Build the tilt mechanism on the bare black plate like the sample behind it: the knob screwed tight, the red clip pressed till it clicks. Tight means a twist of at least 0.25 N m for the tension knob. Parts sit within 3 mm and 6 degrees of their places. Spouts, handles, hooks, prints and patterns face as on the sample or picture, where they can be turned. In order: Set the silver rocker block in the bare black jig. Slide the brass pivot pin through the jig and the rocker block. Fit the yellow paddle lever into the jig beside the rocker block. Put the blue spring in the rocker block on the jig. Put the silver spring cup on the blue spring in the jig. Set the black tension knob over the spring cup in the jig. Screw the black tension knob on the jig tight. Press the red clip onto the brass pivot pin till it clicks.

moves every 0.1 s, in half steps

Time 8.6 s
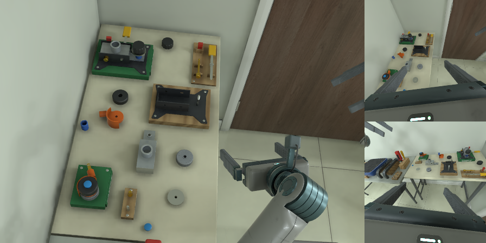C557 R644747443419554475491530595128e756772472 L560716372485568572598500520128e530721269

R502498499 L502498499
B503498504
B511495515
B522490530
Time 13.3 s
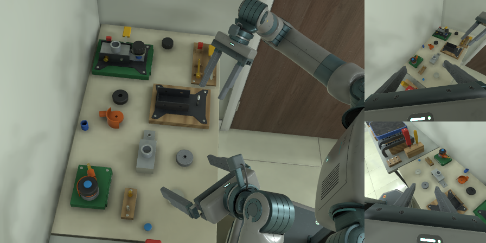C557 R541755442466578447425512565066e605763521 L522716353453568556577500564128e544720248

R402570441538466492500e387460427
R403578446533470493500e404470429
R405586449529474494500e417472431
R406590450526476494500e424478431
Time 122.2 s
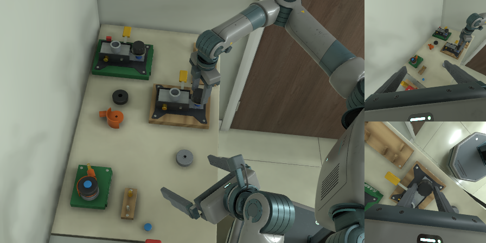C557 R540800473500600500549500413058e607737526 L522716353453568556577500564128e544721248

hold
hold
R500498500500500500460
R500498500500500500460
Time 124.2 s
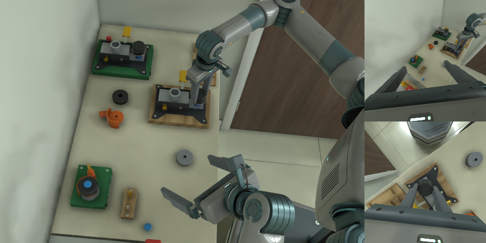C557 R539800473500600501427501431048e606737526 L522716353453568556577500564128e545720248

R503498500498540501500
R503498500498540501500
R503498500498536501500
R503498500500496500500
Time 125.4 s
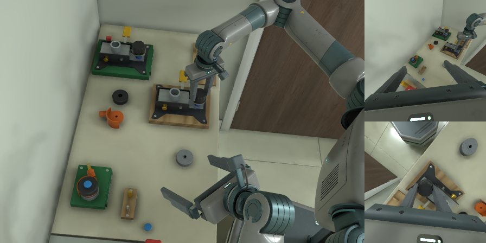C557 R540800473500600500413500451048e606737526 L522716353453568556577500564128e544721248

R501498502
hold
hold
R501498502503518500500
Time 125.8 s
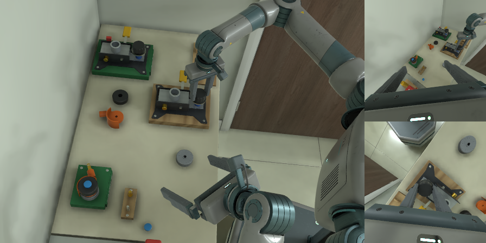C557 R540800473500600500411500454047e606738526 L522716353453568556577500564128e544721248

R501498502503532500500
R501498502502530499500
R503498500500518500500
R504498499500508500490
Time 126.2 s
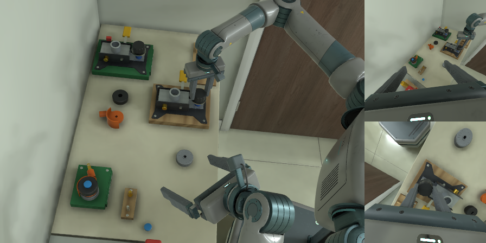C557 R539800473500600501406500465046e606738526 L522716353453568556577500564128e544721249

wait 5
R503498500500500500500
hold
hold
hold
R503498500500500500512
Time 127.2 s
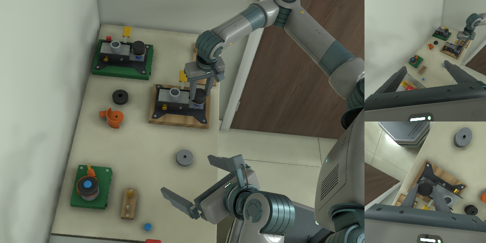C557 R539800473500600501406500466046e606738526 L522716353453568556577500564128e544721248

hold
hold
hold
R502494499
R502480499500504500500
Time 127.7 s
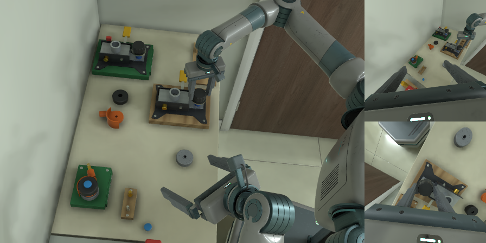C557 R539800473500600501406500466058e606738526 L522716353453568556577500564128e544721248

R504462507
R504446530500508500500
R506444560500510500500
R507464593500514500500
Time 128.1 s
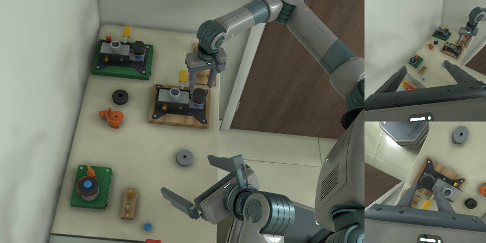C557 R540792479500600501404500471058e608734527 L522716353453568556577500564128e544721248

R508488616499516498500
R508506629500518500500
R507514633500520500500
R508518634500520500500
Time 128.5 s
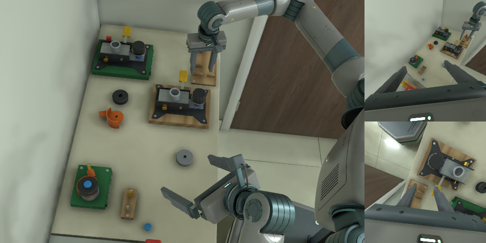C557 R540793499500600500402500481058e617735531 L522716353453568556577500564128e544721248

R508520634500520500500e544506515
R509522633501518502500e538502515
R509522633501518502500
R508522631501518502500
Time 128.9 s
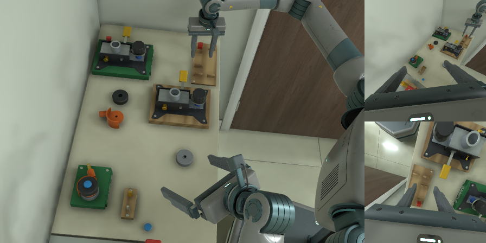C557 R541797521500600499400500491058e625736534 L522716353453568556577500564128e544721248

R508522629503520500500
R507520624503518500500
R506518610503516500500
R505512584501512502500
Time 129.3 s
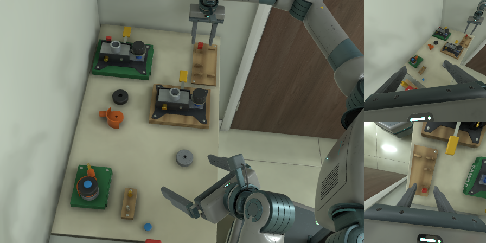C557 R542800541501600500400501501058e627737535 L522716354453568556577500564128e544721248

R505508556501508502500
R503502531
R502500514
R501498504503502500500
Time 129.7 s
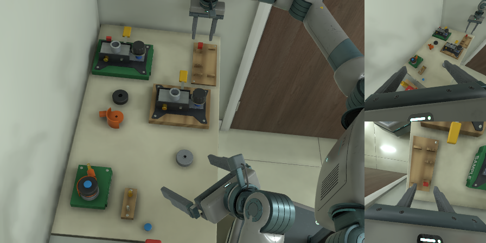C557 R543801547500600500400500504058e627738535 L522716354453568556577500564128e544721248

hold
R502498499
R502498499500500500500
hold
hold
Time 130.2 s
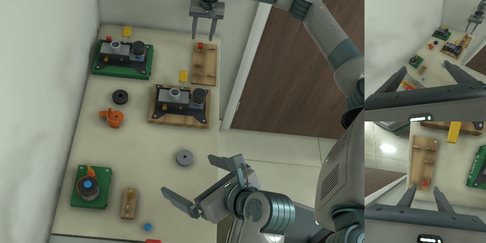C557 R543801547500600500400500504058e627738535 L522716354453568556577500564128e544721249

R502508499500500500478
R500520497
R500536497
R499546496
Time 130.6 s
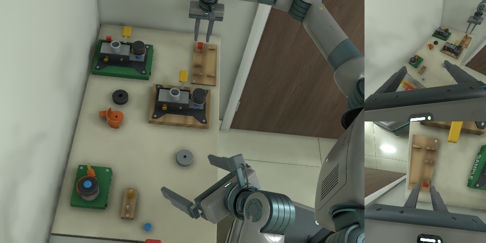C557 R542804547500600500400500504036e627739535 L522716353453568556577500564128e544721249

R500544497
R502538499
R502522499
hold
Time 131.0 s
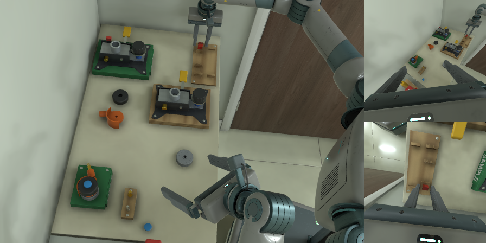C557 R542811546500600500400500504036e627742535 L522716354453568556577500564128e544721249

R502502499498500501500
hold
hold
R502498499500500500464
